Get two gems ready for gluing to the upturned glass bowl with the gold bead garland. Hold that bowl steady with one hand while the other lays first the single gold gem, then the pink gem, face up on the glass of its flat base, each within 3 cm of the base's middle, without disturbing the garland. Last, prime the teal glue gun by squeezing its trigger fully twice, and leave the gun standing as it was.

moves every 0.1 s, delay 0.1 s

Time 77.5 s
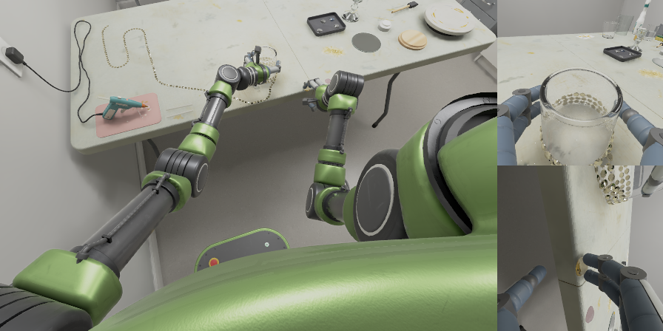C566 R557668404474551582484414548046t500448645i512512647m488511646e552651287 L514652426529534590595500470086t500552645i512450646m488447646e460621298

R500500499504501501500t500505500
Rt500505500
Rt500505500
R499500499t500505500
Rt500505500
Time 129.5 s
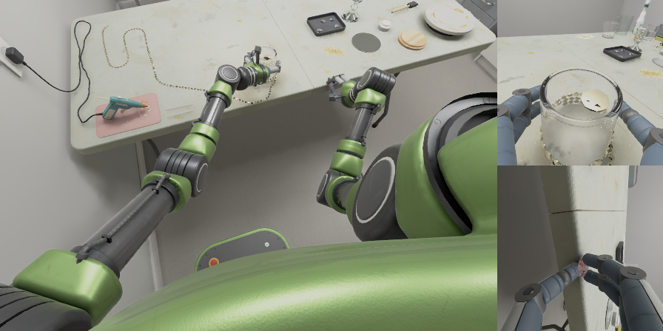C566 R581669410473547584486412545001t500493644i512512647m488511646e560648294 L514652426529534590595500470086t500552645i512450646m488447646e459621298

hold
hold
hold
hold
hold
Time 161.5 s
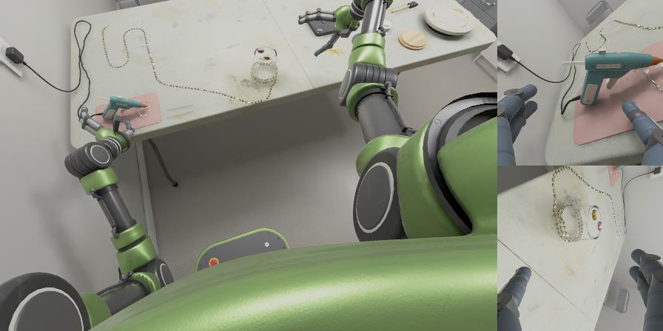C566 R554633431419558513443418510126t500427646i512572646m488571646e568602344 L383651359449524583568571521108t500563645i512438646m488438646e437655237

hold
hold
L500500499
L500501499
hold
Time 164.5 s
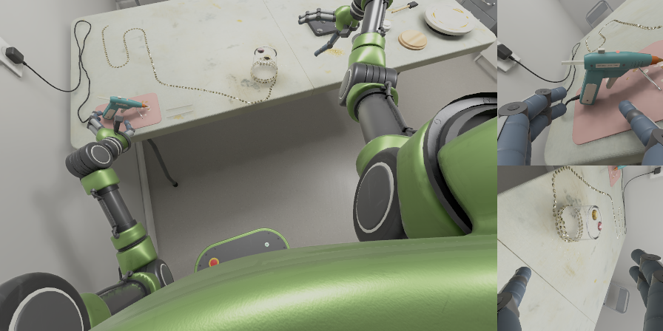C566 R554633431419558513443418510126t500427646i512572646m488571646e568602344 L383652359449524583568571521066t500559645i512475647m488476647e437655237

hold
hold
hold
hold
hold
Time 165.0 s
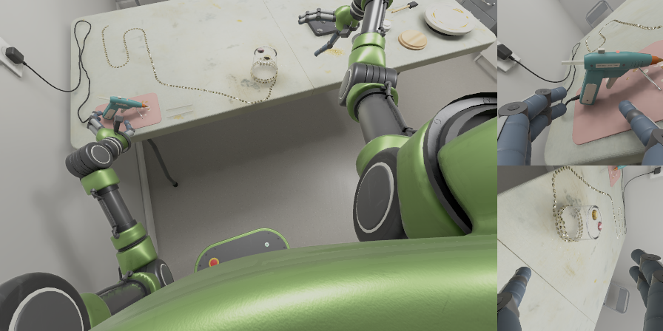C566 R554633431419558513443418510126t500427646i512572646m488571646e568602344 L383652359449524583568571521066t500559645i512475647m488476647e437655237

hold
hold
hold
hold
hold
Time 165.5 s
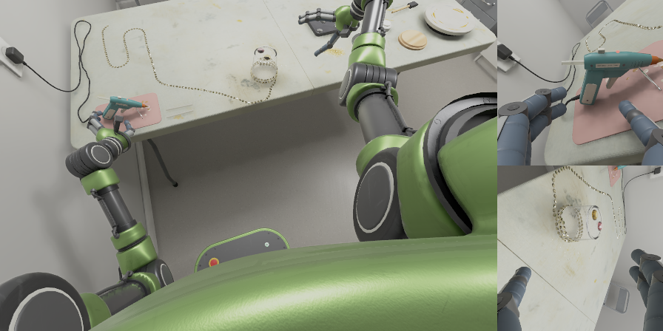C566 R554633431419558513443418510126t500427646i512572646m488571646e568602344 L383652359449524583568571521066t500559645i512475647m488476647e437655237

hold
hold
hold
hold
hold
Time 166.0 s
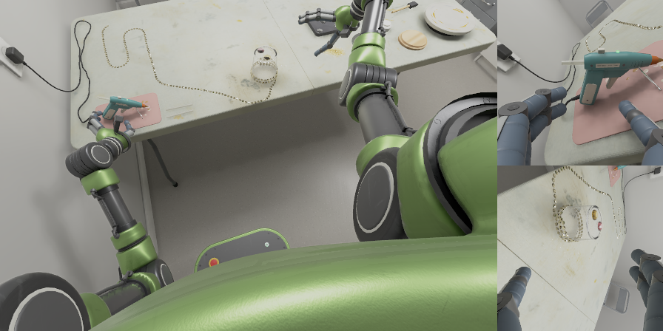C566 R554633431419558513443418510126t500427646i512572646m488571646e568602344 L383652359449524583568571521066t500559645i512475647m488476647e437655237

hold
hold
L499500503
L499502507500501500500
L499504512
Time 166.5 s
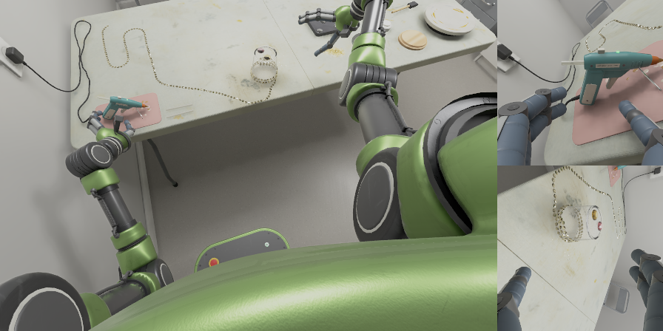C566 R554633431419558513443418510126t500427646i512572646m488571646e568602344 L383652360449524583568571521066t500559645i512475647m488476647e437655237

L500505516
L499506518
L499505519500501500500
L497504519
L496502519
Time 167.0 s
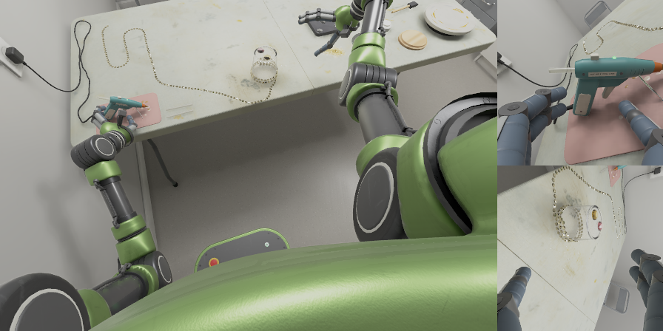C566 R554633431419558513443418510126t500427646i512572646m488571646e568602344 L383654368450524583568571520066t500559645i512475647m488476647e434654243

L494501518
L493500517
L491500511
L491500506
hold
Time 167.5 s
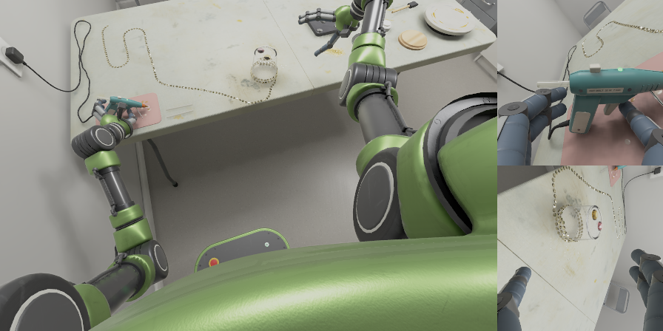C566 R554633431419558513443418510126t500427646i512572646m488571646e568602343 L380655374451524584568571519066t500559645i512475647m488476647e431652249

hold
L498499499
Lt500500501
hold
Lt500499501
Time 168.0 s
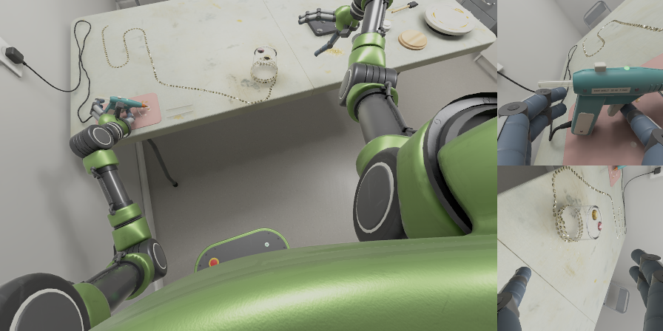C566 R554633431419558513443418510126t500427646i512572646m488571646e568602343 L379655374451524584568571519067t500560646i512475647m488476647e431652249

Lt500498501
Lt500499500i500509500m500508500
Lt500494500i500515499m500515499
Lt500480499i500515498m500515498
Li500514497m500514497
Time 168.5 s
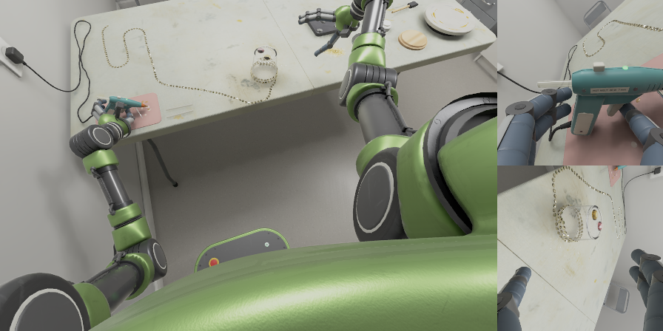C566 R554633431419558513443418510126t500427646i512572646m488571646e568602343 L379655374451524584568571519052t500555646i512486647m488485647e431652249

Li500513497m500516496
Li500517495m500518494
hold
Lt500487500
Li500513495m500514494
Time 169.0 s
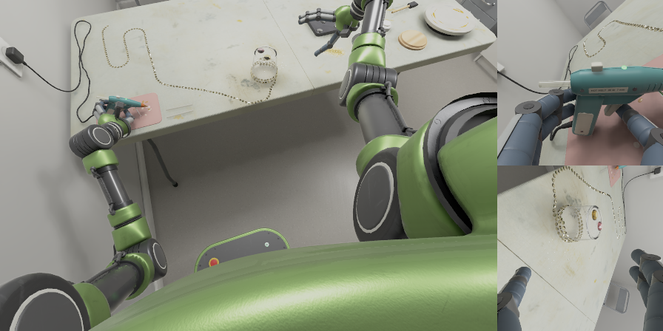C566 R554633431419558513443418510126t500427646i512572646m488571646e568602344 L379655374451524584568571520046t500552645i512490647m488488647e431652249

Lm500513495
hold
hold
Lt500486500i500510496m500510496
Lt500472497i500519491m500519491
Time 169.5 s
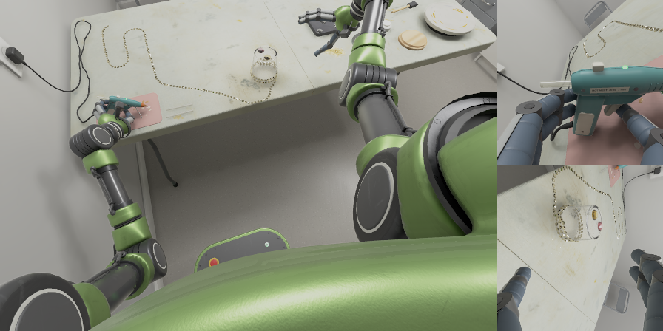C566 R554633431419558513443418510126t500427646i512572646m488571646e568602344 L379655374451524584567571520045t500552645i512490647m488489647e431652249

Lt500460492i500526485m500527485
Lt500462493i500527485
Lt500465493i500529484m500529484
Lt500471494i500529484m500528485
hold
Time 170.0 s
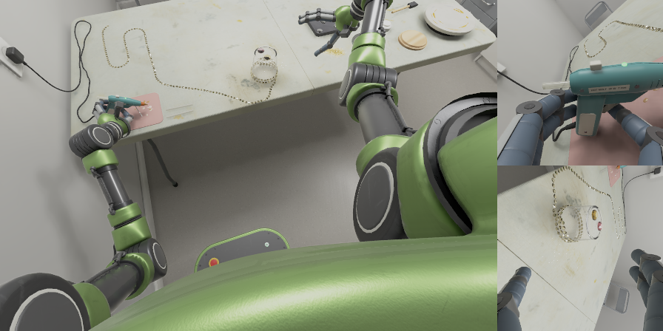C566 R554633432419558513443418510126t500427646i512572646m488571646e568602344 L379654374450523584567572520032t500541644i512492646m488492646e431652249

hold
hold
hold
Li500527485m500525487
hold
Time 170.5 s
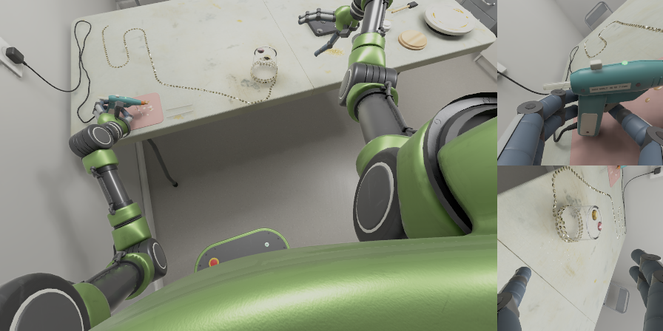C566 R554633432419558513443418510126t500427646i512572646m488571646e568602344 L379654375450523584567572520031t500541644i512493646m488494646e431652250

hold
hold
hold
hold
hold
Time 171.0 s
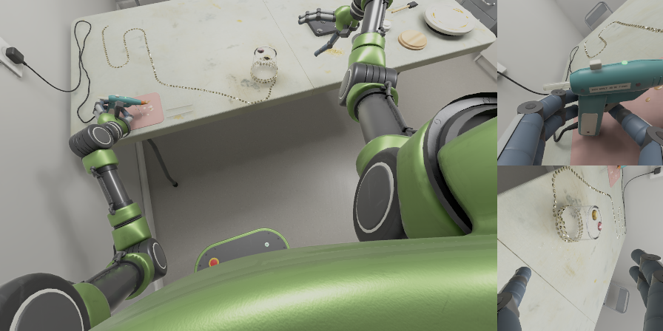C566 R554633432419558513443418510126t500427646i512572646m488571646e568602344 L379654375450523584567572520030t500541644i512493646m488494646e431652250

hold
hold
hold
Lt500519500i500501500m500501500
Lt500527498
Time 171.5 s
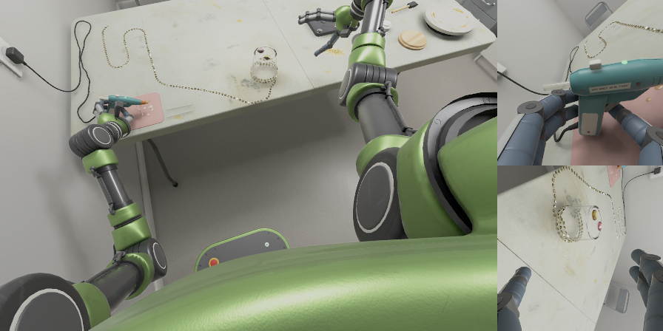C566 R554633432419558513443418510126t500427646i512572646m488571646e568602344 L379654375450523584567571520030t500541644i512493646m488494646e431652250

Lt500532495
Lt500525493i500501500m500502499
Lt500514497
Lt500503501
Lt500490503
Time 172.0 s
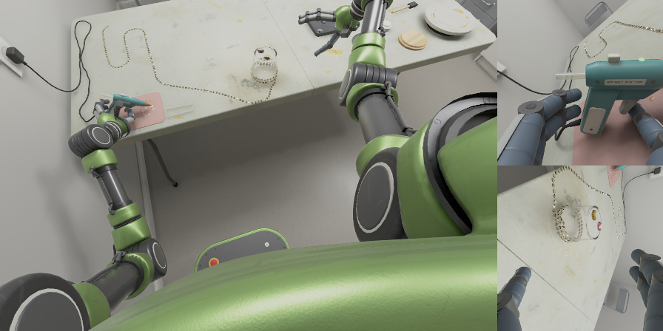C566 R554632432419558513443418510126t500427646i512572646m488571646e568602344 L379654375450524584568571520058t500569643i512493646m488495646e431652250

Lt500478503
Lt500473501
Lt500474500
Lt500478498
Lt500484498
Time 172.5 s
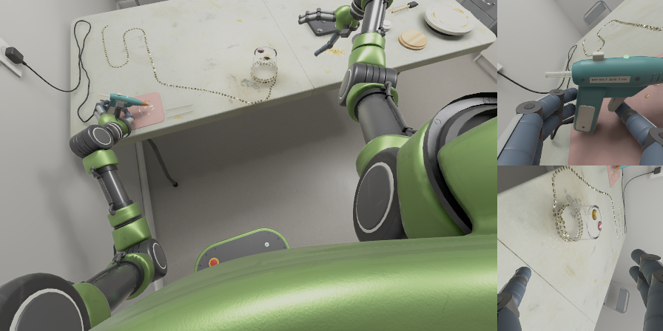C566 R554632431419558513443418510126t500427646i512572646m488571646e568602343 L379655374451525583568571519044t500549646i512489648m488488648e431652249

Lt500493499i500505498
Lt500502500
Lt500511500
hold
hold
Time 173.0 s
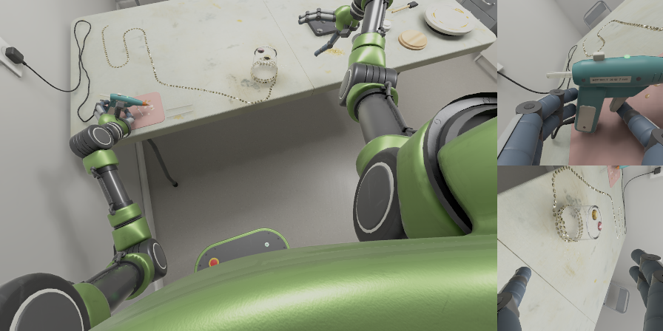C566 R554633431419558513443418510126t500427646i512572646m488571646e568602343 L379655374451524583568571519049t500558644i512491647m488491647e431652249

Lt500499501
Lt500496502
Lt500492502
Lt500489502
Lt500487501
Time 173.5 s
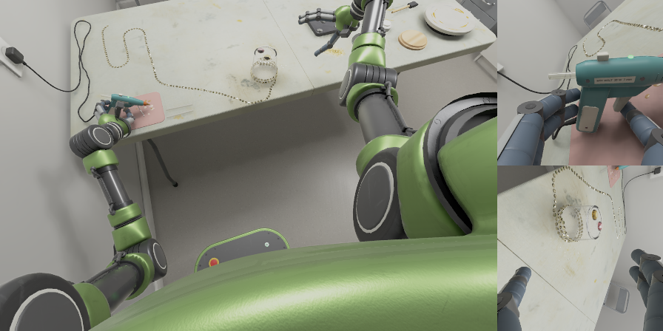C566 R554633431419558513443418510126t500427646i512572646m488571646e568602343 L379655374451524584568571519048t500557646i512492646m488492647e431652249

hold
hold
Lt500501499i500501499m500502499
Lt500488500i500511495m500512495
Lt500472498i500520491m500521490
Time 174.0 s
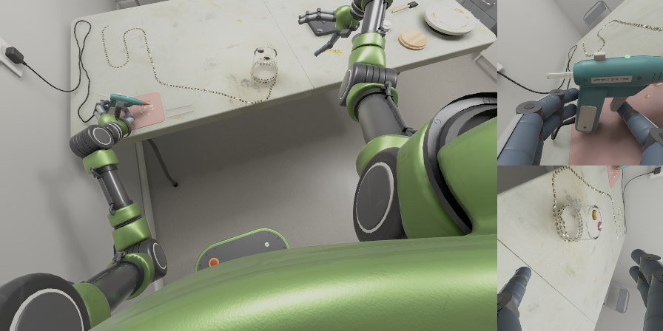C566 R554633431419558513443418510126t500427646i512572646m488571646e568602343 L379655374451524583568571519047t500555646i512491647m488490647e431652249

Lt500461494i500524487m500526486
hold
Lt500465493i500525487m500527486
Lt500471493i500530486m500525488
Li500530485
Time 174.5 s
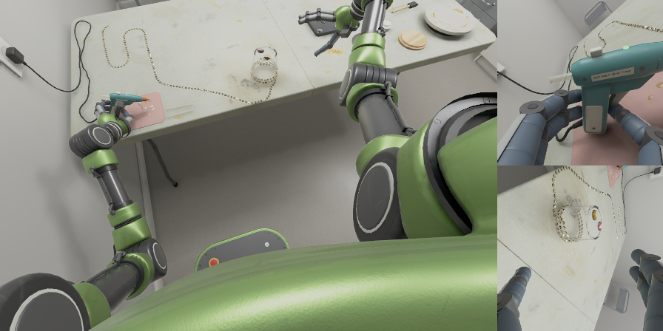C566 R554633431419558513443418510126t500427646i512572646m488571646e568602344 L379654375451524584568571520025t500540645i512497645m488499645e431652249

Lm500525486
Li500530482m500526485
hold
hold
hold
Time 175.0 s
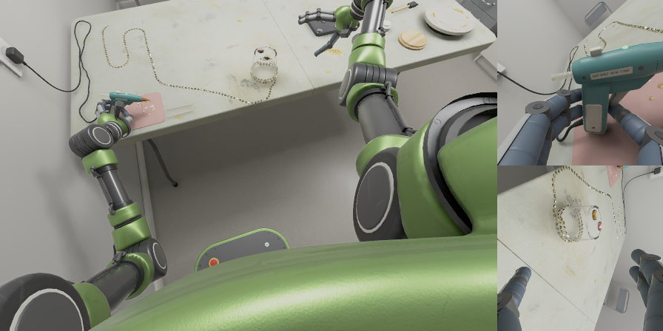C566 R554633432419558513443418510126t500427646i512572646m488571646e568602344 L379654375450524584567571520024t500540645i512498647m488500646e431652249

hold
hold
hold
hold
L499501499500500500500t500476495i500524486m500521488
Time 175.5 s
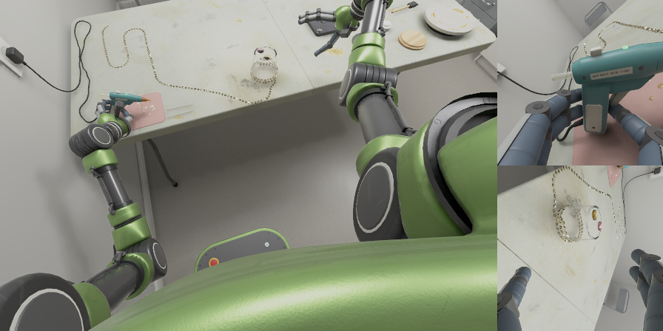C566 R554633432419558513443418510126t500427646i512572646m488571646e568602344 L379654375451524584567571520024t500540645i512498647m488500647e431652250

L498500499500500501500t500483497i500520489m500516491
L497499499499500502500t500490499i500515492m500511494
L496500498499500503500t500493500i500513494m500509496
L496500498499500503500t500494501i500511495m500507497
L495500497499500504500t500495500i500510495m500505498
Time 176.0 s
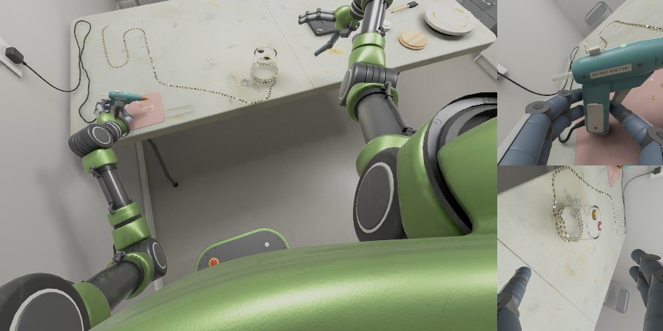C566 R554633431419558513443418510126t500427646i512572646m488571646e568602344 L378654374450522584565573519027t500544645i512498647m488502646e431652249

L495501497499500504500t500495500i500509496m500502499
L495501497498500504500t500495500i500508496m500501500
L496501498t500495500m500499500
L497500498t500496500i500507497
L497500499500500501500
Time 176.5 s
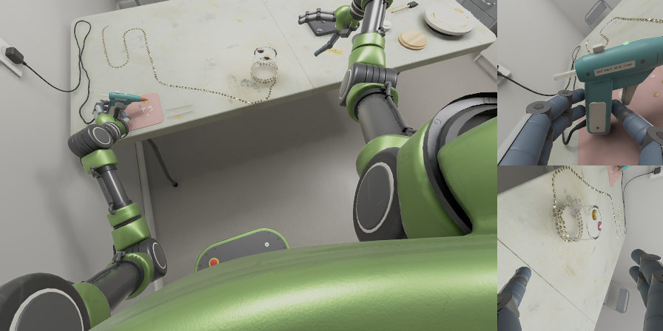C566 R554633431419558513443418510126t500427646i512572646m488571646e568602344 L377654374449522583562577518028t500545645i512499647m488501646e431652249

Lt500498500i500505498m500499501
Li500504498m500502499
Lt500498500
Lm500502499
hold
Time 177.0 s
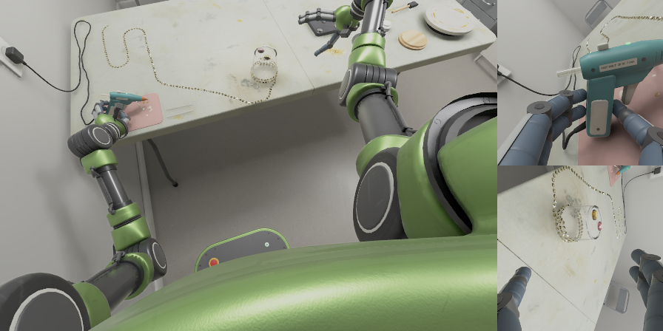C566 R554633431419558513443418510126t500427646i512572646m488571646e568602343 L376654374449521583561577518028t500546645i512500646m488502646e431652249

hold
L499499499500502500500
L498499499500503500500t500496500
L497499499500506500500
L496499500500508500500
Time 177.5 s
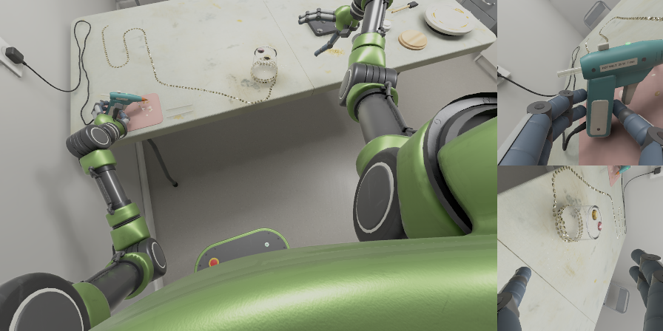C566 R554633431419558513443418510126t500427646i512572646m488571646e568602343 L376654374451521585562577516028t500546645i512500646m488502646e430652250

L495499500500510500500
L495499500500510499500
L495500500501509499500
L496501500501507500500
L497501500500505500500
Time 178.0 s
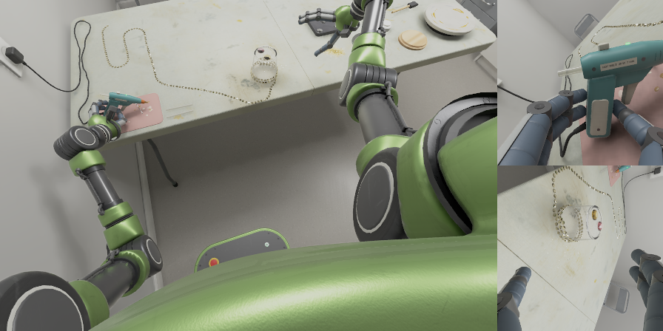C566 R554633431419558513443418510126t500427646i512572646m488571646e568602343 L375654374463521590563577508028t500546645i512500646m488502646e427651251

L499502499
L499502499
hold
hold
hold
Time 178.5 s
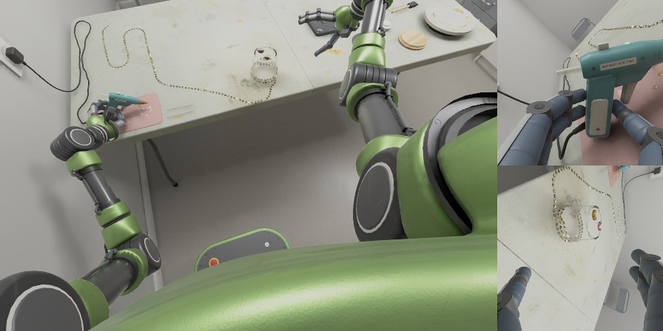C566 R554633431419558513443418510126t500427646i512572646m488571646e568602344 L374655375465521591563577506027t500545645i512500646m488501646e427651252

Lt500505500i500497501m500496502
Lt500506500i500498500m500498500
hold
Lt500504500i500498500m500498500
Lt500501500
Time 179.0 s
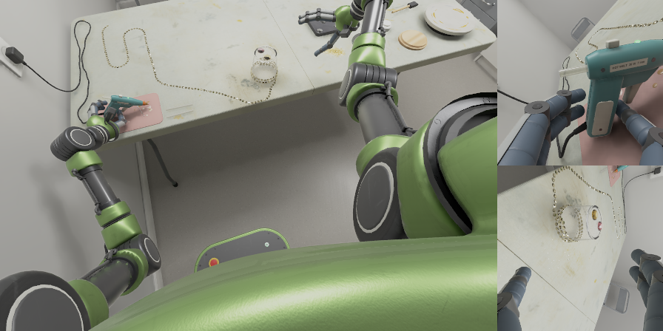C566 R554633431419558513443418510126t500427646i512572646m488571646e568602343 L374655375465522591564577506035t500551646i512498646m488499646e427651251

Lt500499500i500498500m500497501
Lt500497500i500498500m500497501
Lt500497500i500498500m500497501
Lt500497500i500497501m500497501
Lt500499500i500498500m500498500
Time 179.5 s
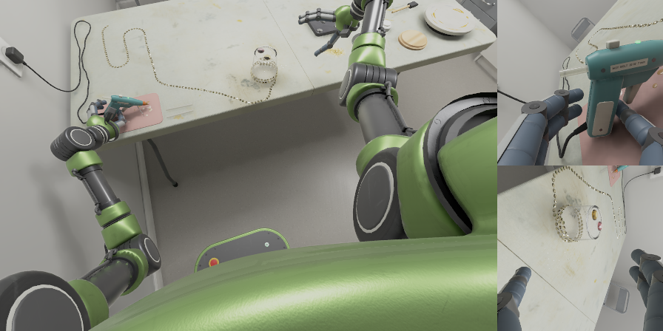C566 R554633431419558513443418510126t500427646i512572646m488571646e568602343 L374655375465522591564577506036t500548646i512495647m488495647e427651251

Li500498500m500498500
Li500498500m500498500
Lt500501500i500497501m500497501
Li500497501
L501500496i500497501m500497501
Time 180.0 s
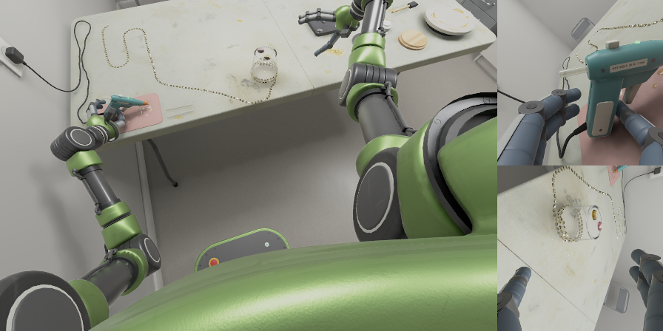C566 R554633431419558513443418510126t500427646i512572646m488571646e568602343 L374655375465522591564577506040t500549646i512492647m488492648e427651251

L502500492i500497500
L505500485i500497500m500498500
L507499478i500498500m500498500
L510497473i500498500
L511495471i500498500m500498500
